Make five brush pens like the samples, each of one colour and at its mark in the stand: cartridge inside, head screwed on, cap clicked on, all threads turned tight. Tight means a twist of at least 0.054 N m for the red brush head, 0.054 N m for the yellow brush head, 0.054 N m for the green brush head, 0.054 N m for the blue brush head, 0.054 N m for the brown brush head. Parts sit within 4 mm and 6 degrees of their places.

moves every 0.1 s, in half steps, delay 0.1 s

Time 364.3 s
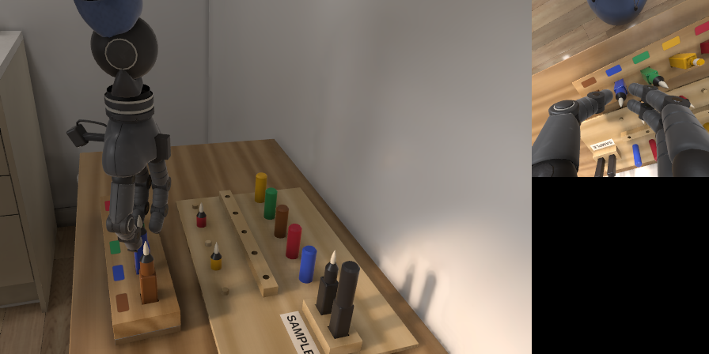C528 R457601392500600500513500599024t500476677i515523678m485523678e446479290

R502412504500492500500
R519434513500462500500
R539470522498432500500e498476528
R548496527498418502500e501468544
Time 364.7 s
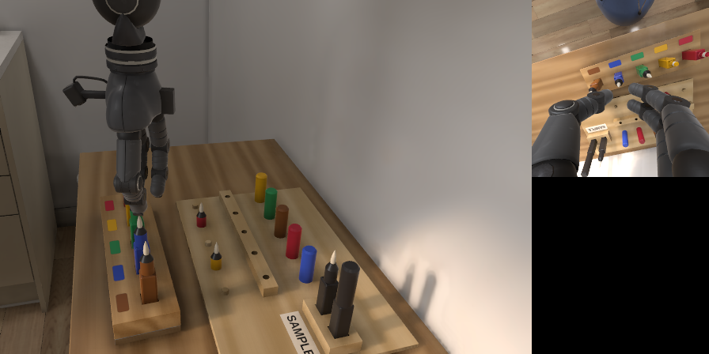C528 R461588394500600500486500599024t500476677i515523678m485523678e442471292

R548506527500416500500e503476542
R547512525500414498500e508490537
R547520525500412498500e514500539
R549528525500414498500e517506541
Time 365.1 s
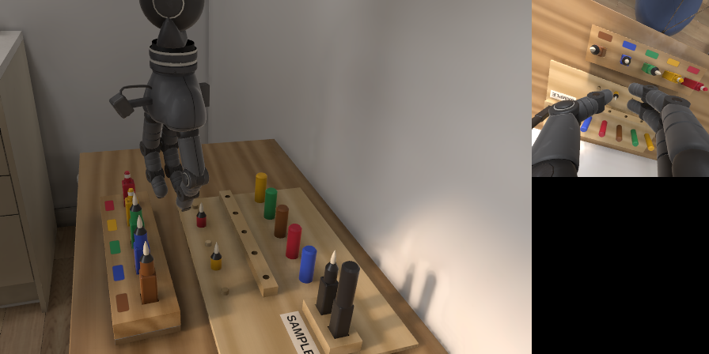C528 R472591400499600500428500570024t500476677i515523678m485523678e444467302

R549540525500416498500e519510541
R543550523500422498500e522518541
R533556518500438498500e524526534
R521558513500454498500e522530525
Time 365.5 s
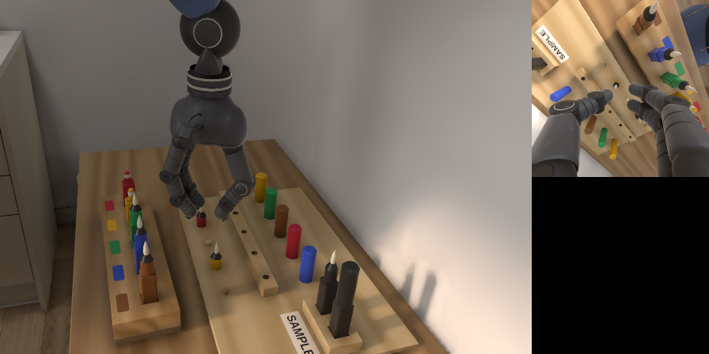C528 R482602405499600499402499520024t500476677i515523678m485523678e448470311

R511550509502472498500e519530515
R506536504502488498500
R500520502500496498500
R498510502
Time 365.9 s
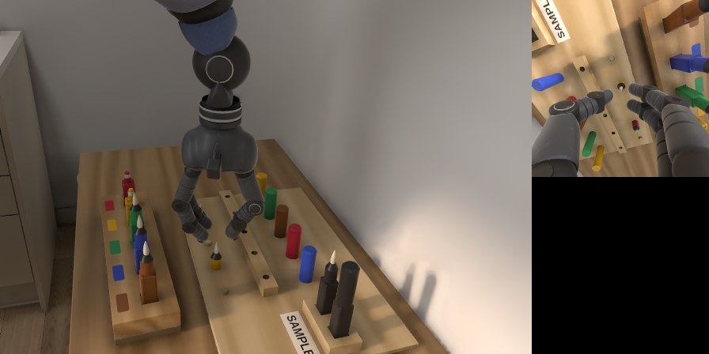C528 R484611405499600500400499507024t500476677i515523678m485523678e451473314

hold
R498498502
hold
hold
R498508502
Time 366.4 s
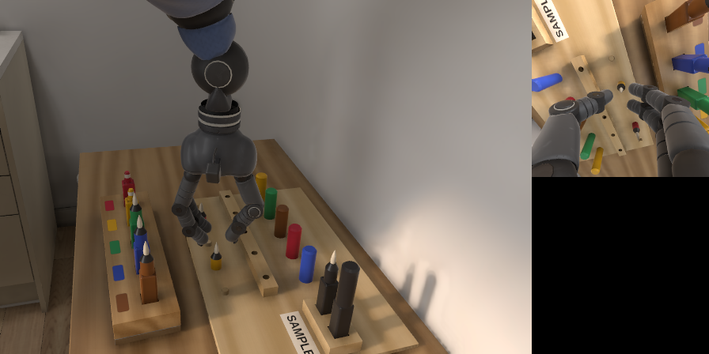C528 R484612406500600500400500506024t500476677i515523678m485523678e451474314

R498522502
R498536502
R498544502
R498542502
